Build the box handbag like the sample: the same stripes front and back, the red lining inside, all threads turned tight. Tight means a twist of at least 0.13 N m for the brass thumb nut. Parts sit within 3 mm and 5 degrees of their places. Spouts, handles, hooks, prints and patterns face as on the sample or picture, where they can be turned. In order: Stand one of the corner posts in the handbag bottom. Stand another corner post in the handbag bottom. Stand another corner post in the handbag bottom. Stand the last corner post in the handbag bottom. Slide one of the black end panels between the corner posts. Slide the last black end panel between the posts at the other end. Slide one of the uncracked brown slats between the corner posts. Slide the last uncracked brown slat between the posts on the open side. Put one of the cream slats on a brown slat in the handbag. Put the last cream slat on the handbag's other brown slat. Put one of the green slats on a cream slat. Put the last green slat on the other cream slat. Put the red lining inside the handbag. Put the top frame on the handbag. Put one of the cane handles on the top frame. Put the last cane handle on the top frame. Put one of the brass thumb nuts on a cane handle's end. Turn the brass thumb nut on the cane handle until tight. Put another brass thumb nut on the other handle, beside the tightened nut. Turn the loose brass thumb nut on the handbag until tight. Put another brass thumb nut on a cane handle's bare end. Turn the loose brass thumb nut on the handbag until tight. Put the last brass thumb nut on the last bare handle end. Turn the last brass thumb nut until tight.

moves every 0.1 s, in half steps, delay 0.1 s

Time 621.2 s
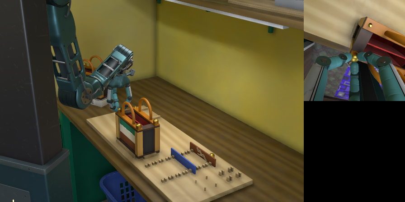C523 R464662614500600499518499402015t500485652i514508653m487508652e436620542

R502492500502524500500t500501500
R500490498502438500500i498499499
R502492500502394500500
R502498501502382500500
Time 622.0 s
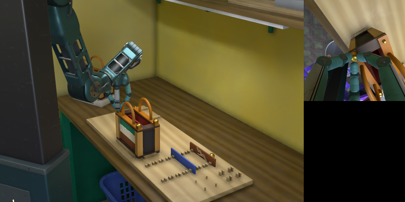C523 R464662614500600500585500447013t500486652i513507652m487508653e443617551

R499510496500610500500t500499501m501500500
R500508498500620500500
R500504500500622498500
R500498502500606498500
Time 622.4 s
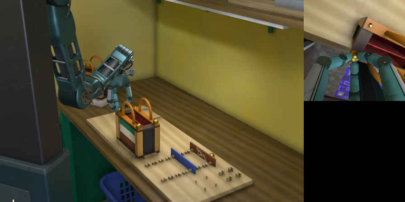C523 R464662614500600499519499402015t500484653i514508653m487508653e436620542

R502494500502524500500t500501500
R502490500502438500500i498499500
R502492500502394500500
R500496500502384500500
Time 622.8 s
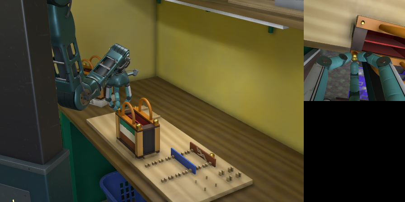C523 R464661614500600499541499409013t500485653i513507653m487507653e438619544

R500502502500382500500
R501504504500388500500
R500504502500430502500
R500502500500474502500i501500500
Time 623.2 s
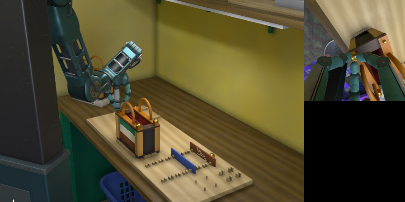C523 R464661614500600500591500459013t500485653i512507653m487507653e444616553

hold
hold
R500500500498514500500t500498500i502501500m498501500
R500502502498526500500t500493500i507504500m494503500
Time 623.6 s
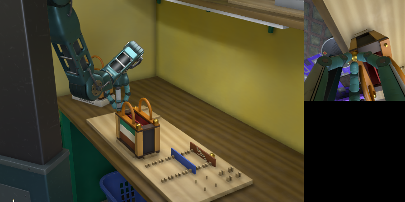C523 R464661614500600500591500458014t500485653i513508653m487508653e445616553

R502504500500530500500i508504500
R502506500500528498500i504502500
R500510498500518498500
R498512500
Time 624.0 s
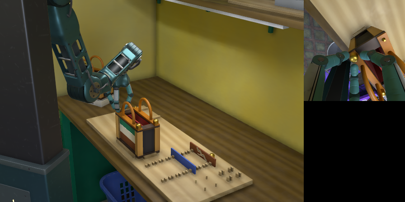C523 R464663614500600499582499442027t500478653i519511653m482511653e443617550

hold
hold
hold
Rt500506500i495497500m505497500
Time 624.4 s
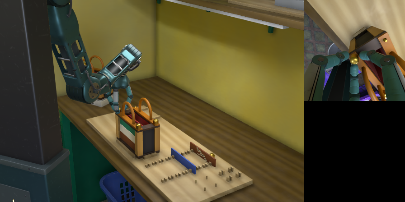C523 R464664614501600499581499442027t500478653i519511653m482511653e443617550

hold
Rt500506500i495497500m505497500
Rt500501500i495497500m505497500
Rt500507497i492495496m508495496
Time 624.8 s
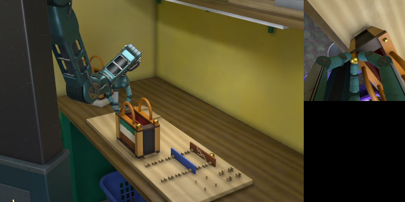C523 R464664614501600500581499442017t500483653i514508654m486508654e443617550

R500502500t500518490i480488486m521488486
Rt500526484i471483477m530483476
Rt500523486i474485480m527484479
Rt500524486i473484479m528484479
Rt500526484i471483477m529483477
R500498500500510500500i470482476m530482476
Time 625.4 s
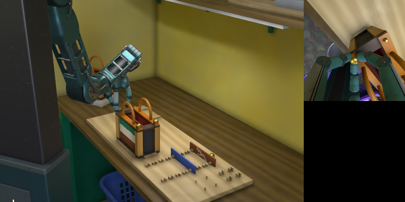C523 R464664614500600499581499442013t500485652i513507652m488507652e443617550

R500498500500524500500
R500498500502536500500
R500498500502540500500
R500498500500540500500
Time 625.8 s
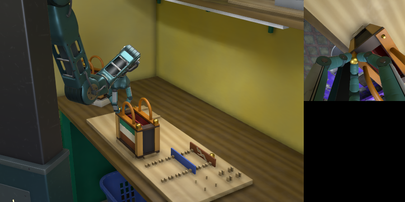C523 R464664614500600500569500428013t500485652i513507652m488507652e440618547

R500498498500538500500
R500498498502538500500
R501498498502540500500
R501498498500540500500
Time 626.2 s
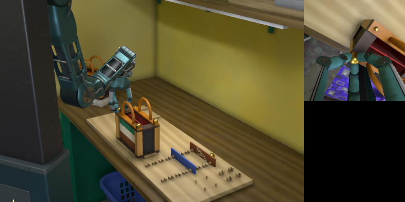C523 R464664614500600500546500411013t500485652i513507652m488507652e438619543

R500498498500540498500
R502498500500540498500
R502498500500538500500
R501498498500530500500
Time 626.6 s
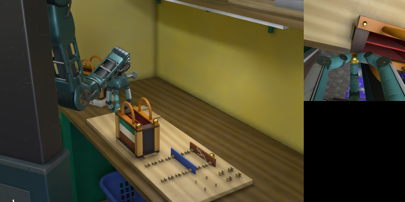C523 R464664614500600500518500402012t500485652i512507652m488507652e435620541

R501498498
hold
hold
Rt500524486i473483479m527483479
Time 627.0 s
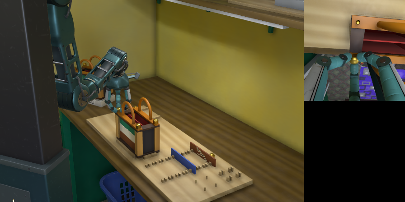C523 R464664614500600500508500400013t500485652i513507652m488507652e435620540

Rt500511494i487492492m513492492
Rt500499500i500500501m500500501
Ri501500500m499500500
Rt500499500i501501500m499501500
Rt500499499i502501499m499501499
Rt500498499i503502499m497502499
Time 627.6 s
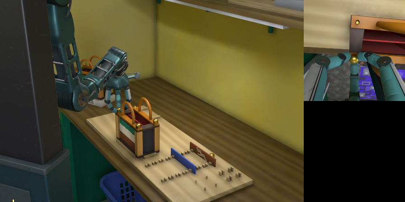C523 R464664614500600500508500400018t500481653i515508652m485508653e435620540

Rt500498499
Rt500498499
Rt500499500
Ri501500501
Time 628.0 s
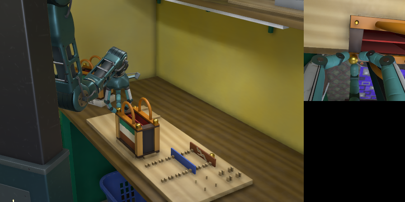C523 R464664614500600500508500400026t500479652i518510652m482511653e435620540

Rm499501501
hold
Ri501500500
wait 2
R499498502502472500500
R497498505502442500500
R499500504500420500500
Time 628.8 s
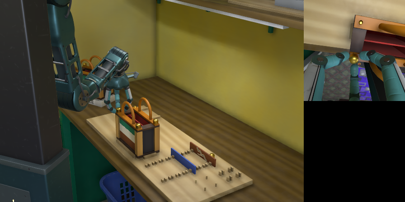C523 R464664614500600500528500404026t500479652i519511652m481511653e436620542

R500500502500410500500
R500500502500416500500
R500500500500430500500t500502500i498499500m503498500
R500498500500460500500t500504500i496498500m505497500
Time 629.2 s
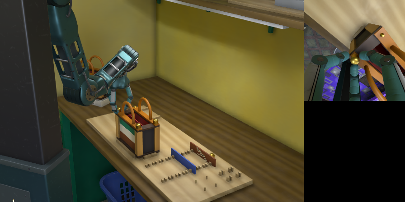C523 R464664615501600501578500437025t500479652i518511652m482510653e442618549

Rt500504500
R500500500498498500500t500504500i496498500m505497500
Rt500504500i498499500m501500499
Rt500504500i500500499
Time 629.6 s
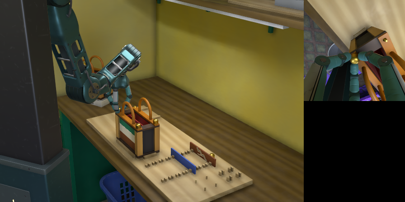C523 R464663615500600500582500442018t500484652i516509653m485509654e443617550

Rt500505498i492495496m510494495
Rt500515492i479488487m524486486
Rt500519488i473485482m529483480
Rm527484481
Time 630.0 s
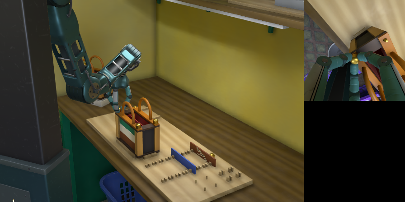C523 R464664615500600500581500442014t500486652i514508652m487508652e443617550

Ri475486483
hold
R500498500502502500500
R500498500502516500500
R500498500500532502500
R500498500500538502500
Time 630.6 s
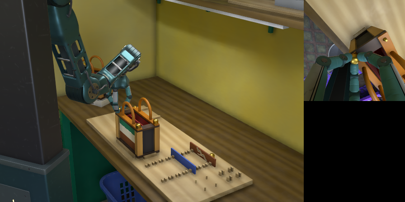C523 R464664615500600500577500436014t500486651i514508652m487508652e441618548

R500498500500540500500
R500498500502540500500t500520488i472484480m529484479
R500498500502540500500t500523486i469483477m532482476
R500498500500540500500t500525484i466481473m534481472
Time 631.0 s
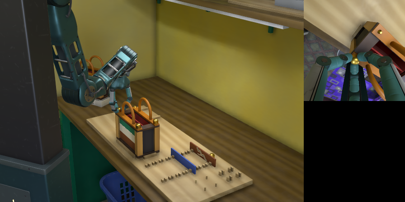C523 R464664615500600500555500416013t500486651i514508652m487507652e439619544

R500498500500540500500i466481473m534481472
R500496500500540500500i466481473
R500496498502540500500i466481473
R500498498502540500500
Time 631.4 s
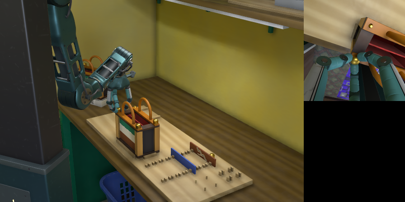C523 R464664615500600500529500404012t500487651i514508652m487507652e436620541

R500498498500538500500
R500498498500526500500
hold
hold
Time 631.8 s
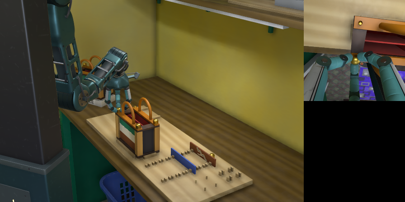C523 R464664615500600501509501400012t500487651i513508652m487507652e435620540

Rt500519489i473485482m528485481
Rt500507497i490495495m510494495
Rt500499500i501500500m499500500
Rt500499500
R500498498t500499499i501500499m499501499
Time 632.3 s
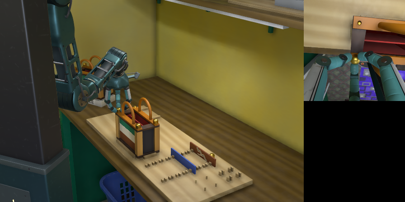C523 R464664615500600501508501400017t500484652i516509652m485508653e435620540

Rt500499499i501500499m499501499
Rt500498499i502501499m497501499
Rt500498500m498501500
hold
Rt500498501i501500501m498501501
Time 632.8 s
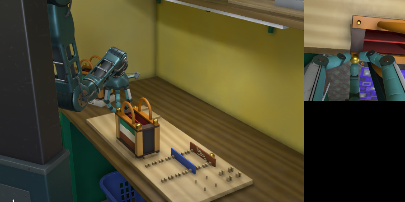C523 R464664615500600501508501400024t500481651i518511652m482510652e435620540

Rt500498501
Rt500498501
Rt500498501
Ri501500500
hold
R500498500
R500488500
R502472500t500497500i502501500m498501500
R509444496500504500500
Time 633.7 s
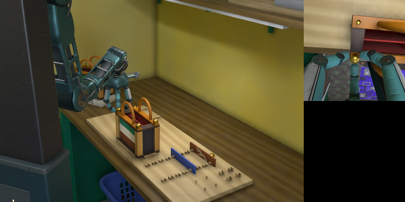C523 R464662615500600501508501400026t500479653i519511652m482511653e435620540

R520422491498510500500t500498500m498501500
R543420483498520500500
R564432474500528500500
R579458468500532500500
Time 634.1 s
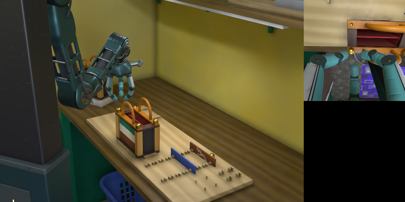C523 R471647612500600501497501400031t500476653i521512652m480512653e439619544

R584480465498534500500
R588494464498536500500
R590498463500536498500
R591500461500536498500
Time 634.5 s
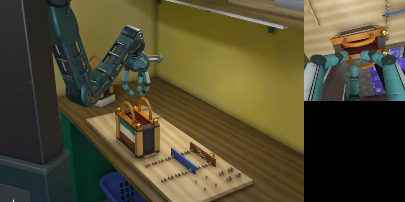C523 R489642604499600501472500404031t500476653i521512652m479512653e445618546

R591500461500536498500
R596500462500536498500
R598500461500536498500
R597500459500534500500
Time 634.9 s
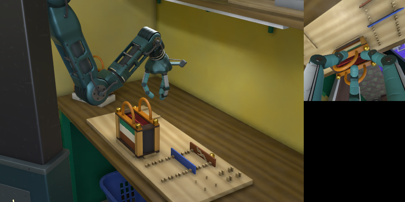C523 R509642596500600501447501415031t500476653i521512652m479512653e454615546

R595504460500532500500
R593514460500530498500
R590528463500528498500
R582546467500526498500
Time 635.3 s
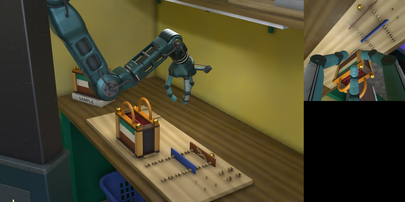C523 R530645587500600501429500430031t500476653i521512652m479512653e464611546

R577562469500522498500
R573570469500520498500
R567574473500518498500
R556576478500516498500
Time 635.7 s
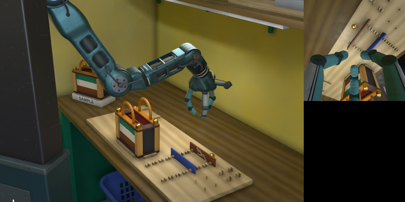C523 R546658580499600500418500443031t500476653i521512652m479512653e472607546

R541572484500512498500
R523552492
R508530498
R500514500
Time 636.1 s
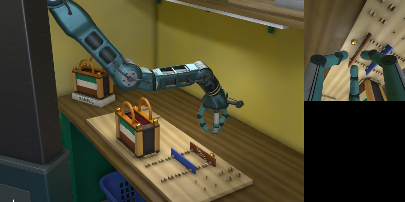C523 R554671577499600500414500449031t500476653i521512652m479512653e477604546

hold
hold
hold
hold
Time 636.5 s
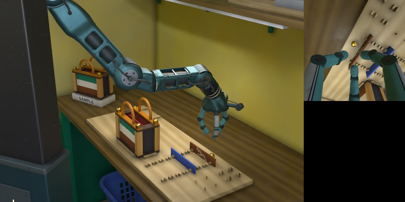C523 R554672577500600500414500449031t500476653i521512652m479512653e477604546

R498510500e498512500
R498526500e498528500
R498542500e500540500
R500550500e502542501
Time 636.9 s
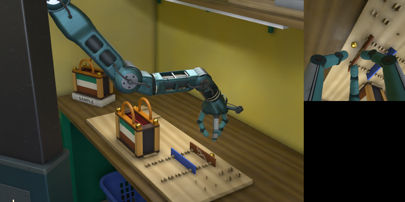C523 R554677577500600500414500449031t500476653i521512652m479512653e477609546

R502552501e502540501
R502546500e500542500
R500538500e498544500
R500528500e496546499
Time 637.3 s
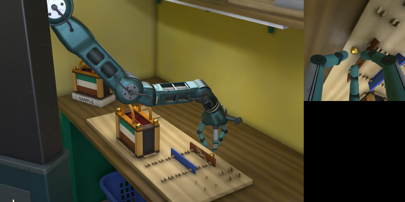C523 R554687577500600500414500449031t500476653i521512652m479512653e477618546

R500514500
hold
hold
hold
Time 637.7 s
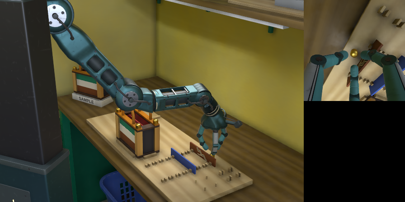C523 R554689577500600500414500449031t500476653i521512652m479512653e477621546

hold
R500506502
R503512503
R505522503
R505530503
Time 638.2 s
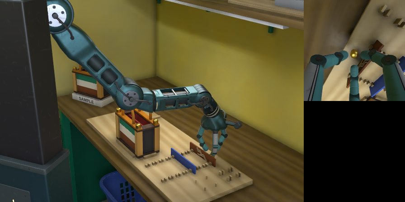C523 R554691577500600500414500449031t500476653i521512652m479512653e478620547

R502526501
R498518500t500503500i498499500m503498500
Rt500505500i496498500m505497500
R496502499t500505500i496498500
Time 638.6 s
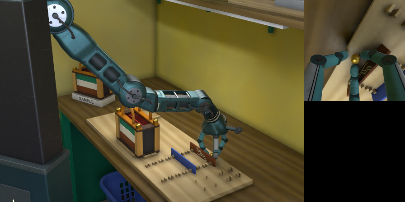C523 R555696578500600500414500449028t500478653i520511652m481511653e480619547

Rt500505500i496497500m505497500
R497502497t500505500i496497500m505497500
R498500499t500505500i496497500m505497500
Rt500501499i499499499m502499499
